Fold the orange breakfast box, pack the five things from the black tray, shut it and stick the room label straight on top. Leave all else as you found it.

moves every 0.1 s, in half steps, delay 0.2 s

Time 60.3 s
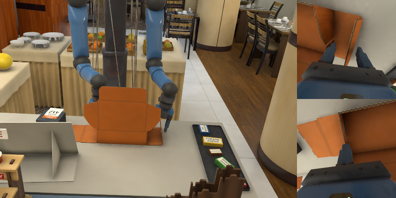C526 R449700575500600494600500503000e412645650 L527709578483598492598518504062e518644659

L484508497
hold
L494502498
L494502498502500501500
hold
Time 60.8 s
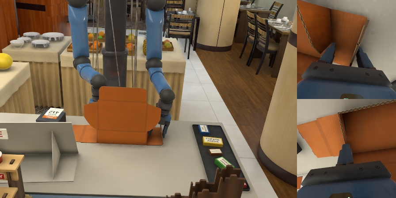C526 R449700575500600494600500503000e412645650 L525714578483598492598517504063e517644659

hold
L494492498501500506500
L494482498500500510500
L493472497495500519500
L489466494490498528500
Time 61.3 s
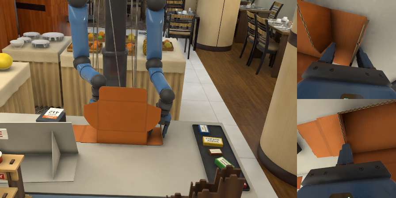C526 R449700575500600494600500503000e412645650 L525714578482598492598518504063e517644659

L485462493491498534500
L481460492491498534500
L476462491489496530500
L469466490487494526500
L460474488486492517500
